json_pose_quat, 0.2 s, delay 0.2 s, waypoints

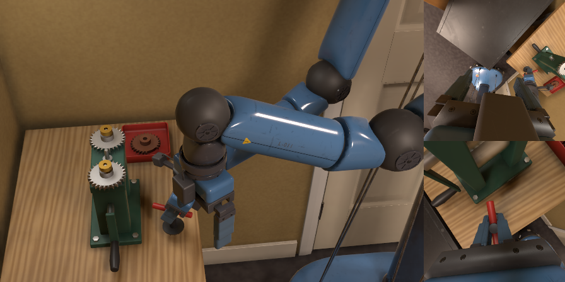R 546 -312 76, 24 -33 -91, -82 -58 0, 18. L 637 -46 390, 0 0 -100, 0 -100 0, 94. Base. Camera 987 454 1142, -43 -59 -69, -81 58 1
{"right": {"position": [0.546, -0.312, 0.076], "rotation": [0.096, 0.869, -0.449, 0.187], "gripper": 0.018}, "left": {"position": [0.637, -0.046, 0.390], "rotation": [0.000, -1.000, 0.000, 0.001], "gripper": 0.094}, "base": [0.000, 0.000, 0.000]}

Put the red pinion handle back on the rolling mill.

{"right": {"position": [0.549, -0.355, 0.168], "rotation": [0.126, 0.783, -0.585, 0.169], "gripper": 0.000}, "left": {"position": [0.636, -0.047, 0.390]}}
